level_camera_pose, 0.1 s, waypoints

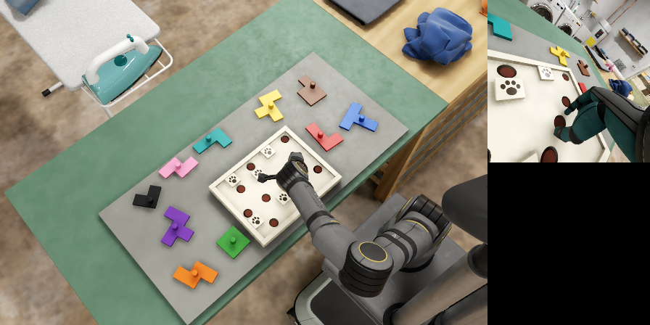R 100 1276 631, 0 100 0, 27 0 96, 16, tips 12 19 104, 13 59 106, 5 37 55. Base. Camera 1323, -3 89 46, 100 3 0
R525819408500600500527500596016t500500500i500500500m500500500 B500500500

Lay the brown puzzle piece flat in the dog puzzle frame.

R525818409500600500527500596016i500501500m500501503
